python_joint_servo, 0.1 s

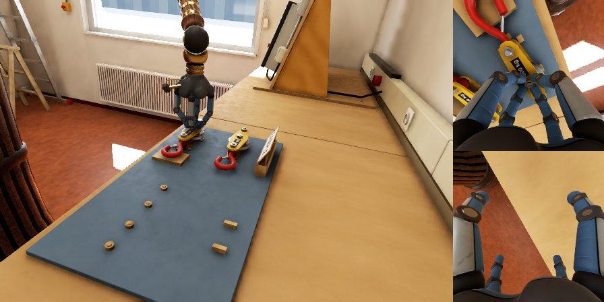R joints 1 98 86 119 82 90 139, 353 -670 1252, 1 -1 -100, 17 -99 1, 195, tips 0 -110 179, 109 0 179, 0 109 179, -109 0 179. L joints 55 103 -122 122 -96 56 -109, 548 293 1031, 0 0 -100, -100 -10 0, 18, tips 0 20 179, 20 0 179, -1 -18 180, -20 -1 179. Torso joints 494. Base. Camera 771 -603 1416, -9 88 -47, 99 15 8
right.servo_j([0.025, 1.705, 1.506, 2.085, 1.437, 1.562, 2.427])
right.gripper.move(0.195)
right.move_thumb(0.000, -0.110, 0.179)
right.move_index(0.109, 0.000, 0.179)
right.move_middle(0.000, 0.109, 0.179)
right.move_ring(-0.109, 0.000, 0.179)
left.servo_j([0.962, 1.796, -2.132, 2.129, -1.679, 0.982, -1.909])
left.gripper.move(0.018)
left.move_thumb(0.000, 0.020, 0.179)
left.move_index(0.020, 0.000, 0.179)
left.move_middle(-0.001, -0.018, 0.180)
left.move_ring(-0.020, -0.001, 0.179)
torso.move(0.494)
base.move(0.000, 0.000, 0.000)

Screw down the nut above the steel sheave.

left.servo_j([0.960, 1.796, -2.132, 2.129, -1.679, 0.982, -1.906])
left.gripper.move(0.026)
left.move_thumb(0.000, 0.025, 0.179)
left.move_index(0.025, 0.000, 0.178)
left.move_middle(0.000, -0.025, 0.178)
left.move_ring(-0.026, 0.000, 0.178)
